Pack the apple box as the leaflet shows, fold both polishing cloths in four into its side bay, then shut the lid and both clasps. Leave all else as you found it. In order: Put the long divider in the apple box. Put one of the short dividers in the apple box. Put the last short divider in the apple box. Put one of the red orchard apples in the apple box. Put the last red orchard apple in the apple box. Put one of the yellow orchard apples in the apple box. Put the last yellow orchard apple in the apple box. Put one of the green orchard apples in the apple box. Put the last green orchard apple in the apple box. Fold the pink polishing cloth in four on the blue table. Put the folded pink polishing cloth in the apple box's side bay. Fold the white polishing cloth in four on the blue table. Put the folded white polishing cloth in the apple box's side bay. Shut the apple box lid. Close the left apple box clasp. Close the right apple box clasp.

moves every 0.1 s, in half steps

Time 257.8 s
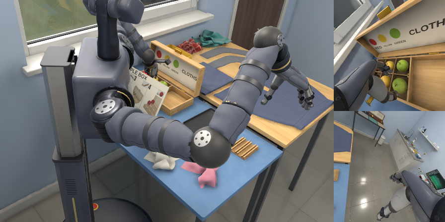C537 R596629448500600500600500509096t515488623i521606624m504606625r487607622l472604602e534622388 L500733639500600500484500401053t515487624i524420625m507419626r490460566l479461560e440629627

L558440455500502500500t500495500i500505500m500505500
L561448449500504500500t500496500i500505500m500505500
L566460446500508500500t500496500m500505500
L567472443500510500500t500496500
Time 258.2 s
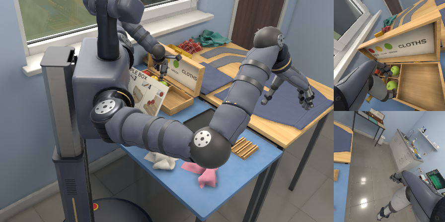C537 R596629448500600500600500509096t515488623i521606624m504606625r487607622l472604602e534622388 L513722629500600500481500402040t515481624i524427625m506426626r490460566l479461560e443633629

L570482440500512500500i499502500l500500499
L572484437500514500500i500501500l500501500
L571484435500514500500
L571482435500512500500
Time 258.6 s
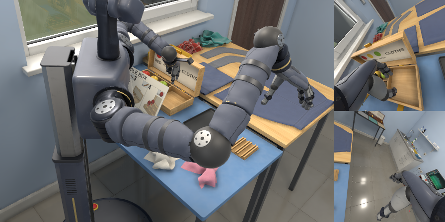C537 R596629448500600500600500509096t515488623i521606624m504606625r487607622l472604602e534622388 L528718615500600500472500404036t515479624i524428625m506428625r490460566l479461560e456644632

L570482438500512500500l500499500
L570484438500514500500
L570482438500514500500
L569480436500512500500e587544483
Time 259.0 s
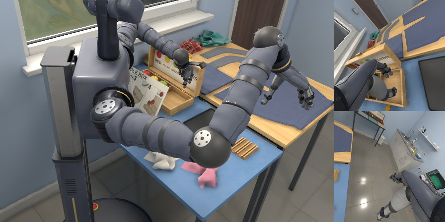C537 R596629448500600500600500509096t515488623i521606624m504606625r487607622l472604602e534622388 L543714602500600500463500407036t515479624i524428625m506428625r490460566l478461560e473657631

L562474434499514498500e581532478
L554468431499516498500e576524476
L547462429500516500500
L544458426500516500500
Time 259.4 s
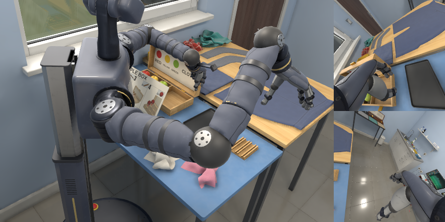C537 R596629448500600500600500509096t515488623i521606624m504606625r487607622l472604602e534622388 L555707587500600500453500412036t515479624i524428625m506428625r490460566l478461560e491663625

L544456426500516500500e577500467
L543456428500516500500e576476468
L542456426500518500500e575452466
L542454426500518500500e572440463
